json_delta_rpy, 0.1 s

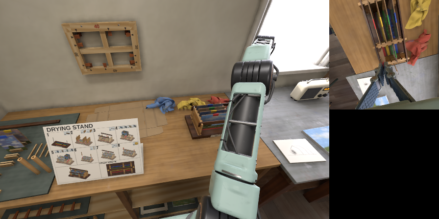R 569 -417 274, 0 -11 -99, 100 0 0, 3. Base. Camera 3 122 746, 74 -11 -67, -15 -99 0

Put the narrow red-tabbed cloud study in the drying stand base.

{"arm": {"position": {"x": -0.5, "y": 0.1, "z": -5.2}, "rotation": {"roll": 0.0, "pitch": -0.2, "yaw": 0.0}, "grip": 0.00}}
